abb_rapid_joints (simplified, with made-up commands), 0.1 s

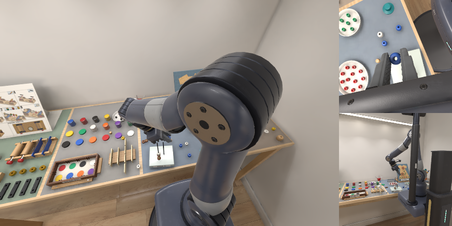R joints -36 16 106 -24 82 -39, 324 78 194, -6 -54 -84, -99 12 0, 19. Torso joints 476. Base. Camera 18 138 700, 66 -14 -74, -21 -98 0
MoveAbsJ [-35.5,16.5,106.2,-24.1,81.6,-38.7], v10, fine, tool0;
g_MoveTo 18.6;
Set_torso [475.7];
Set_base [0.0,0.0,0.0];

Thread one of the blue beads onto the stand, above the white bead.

MoveAbsJ [-40.1,20.3,101.2,-21.8,84.5,-35.1], v300, fine, tool0;
g_MoveTo 10.9;
Set_base [0.0,0.1,0.0];
